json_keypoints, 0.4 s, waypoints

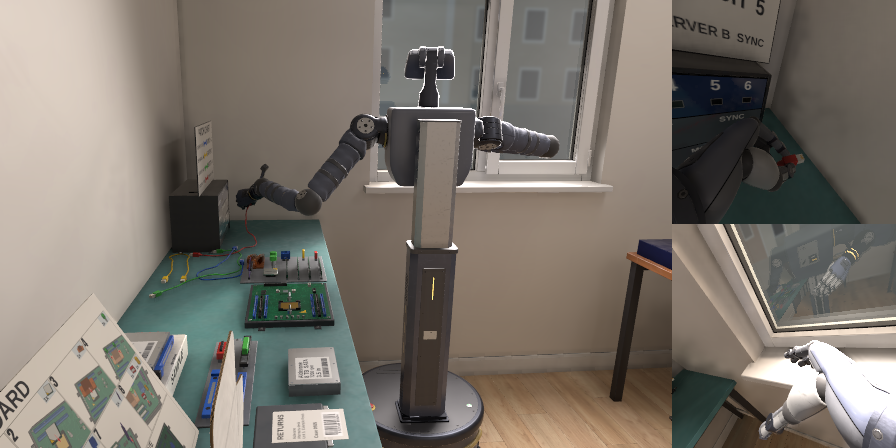R 449 -72 280, -7 82 -57, 100 9 0, 96, tips 15 -12 123, 21 106 124, 4 106 125, -13 107 122, -28 104 102. L 384 677 110, 78 -14 -61, -21 -98 -4, 2, tips 16 -35 124, 16 -59 125, 7 -45 63, -10 -43 56, -22 -42 51. Base. Camera -1807 424 577, 97 -5 -25, -5 -100 1
{"right": {"points": [458.3, -169.5, 348.6, 391.7, -76.9, 279.7, 507.2, -66.3, 280.0], "thumb": [15.0, -12.1, 123.1], "index": [21.1, 105.7, 124.2], "middle": [4.0, 106.3, 125.3], "ring": [-12.5, 106.7, 121.6], "little": [-28.2, 104.4, 102.2]}, "left": {"points": [289.9, 694.0, 183.0, 381.3, 666.2, 109.5, 385.9, 687.7, 110.4], "thumb": [16.0, -34.8, 123.7], "index": [15.7, -58.6, 125.3], "middle": [6.6, -44.9, 62.7], "ring": [-10.0, -43.2, 55.8], "little": [-22.0, -42.1, 50.9]}, "base": [0.0, 0.0, 0.000]}

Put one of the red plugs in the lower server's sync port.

{"right": {"points": [458.4, -169.8, 348.6, 391.8, -77.1, 279.7, 507.4, -66.6, 279.9], "thumb": [14.9, -12.0, 123.1]}, "left": {"points": [282.7, 671.5, 184.6, 376.5, 663.4, 109.5, 376.8, 683.4, 110.4], "thumb": [17.2, -47.6, 119.6], "index": [17.8, -45.3, 120.8], "middle": [6.5, -45.8, 62.2], "ring": [-10.1, -43.4, 55.7], "little": [-21.7, -42.1, 50.9]}, "base": [-0.1, 0.0, 0.000]}
